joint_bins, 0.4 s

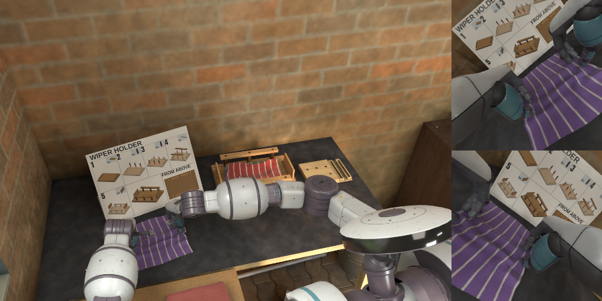R joints 118 -11 -86 70 46 -80 72, 771 390 31, 0 0 -100, 98 19 0, 16, tips 21 40 153, 30 76 154, 6 76 155. L joints 107 83 -75 98 79 -51 13, 740 573 36, 0 1 -100, -100 8 0, 16, tips 21 -40 153, 29 -76 154, 6 -76 154. Torso joints 294. Base. Camera -265 565 1261, 73 -26 -63, -35 -94 -1

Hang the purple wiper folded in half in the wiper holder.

127 128 128 128 127 128 128 36 128 127 128 128 130 128 128 129 128 128 128 128 128 128 128 128 36 128 130 128 128 126 128 128 126 128 128 128 128 128
